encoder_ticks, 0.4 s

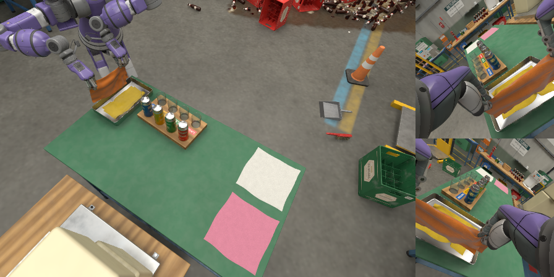R joints 116 72 -88 124 -108 62 -144, 479 -220 182, 0 0 -100, 94 35 0, 0, tips 11 42 122, 24 48 125, 5 63 125, -12 48 122. L joints 136 8 -104 119 74 -95 130, 413 -39 181, 2 1 -100, -94 -34 -2, 0, tips 17 -31 123, 21 -44 123, 3 -45 124, -12 -47 122. Torso joints 442. Base. Camera 1466 -241 1035, -41 34 -85, 56 83 6
3372,2863,1049,3455,816,2753,415,0,11,42,122,24,48,125,5,63,125,-12,48,122,3590,2140,865,3405,2886,966,3525,0,17,-31,123,21,-44,123,3,-45,124,-12,-47,122,442,0,0,2048

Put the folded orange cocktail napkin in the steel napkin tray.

3350,2866,1040,3459,788,2733,425,0,17,58,116,19,35,119,5,58,123,-12,50,121,3580,2131,841,3407,2869,980,3544,0,17,-49,117,19,-35,119,4,-41,122,-12,-48,122,442,0,0,2048
